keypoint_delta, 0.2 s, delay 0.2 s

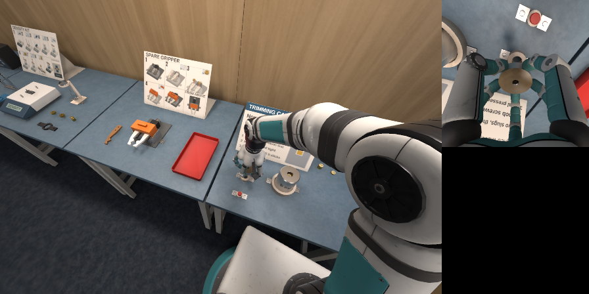R 118 659 376, 0 100 1, -59 0 81, 48, tips 0 -31 146, 30 -10 146, 19 26 146, -19 26 146, -30 -10 146. Base. Camera 750, 0 80 60, 100 0 0

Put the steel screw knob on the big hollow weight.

R550442489499500519500500481t500514494i481506491m487483490r513483490l521506490 B500500500
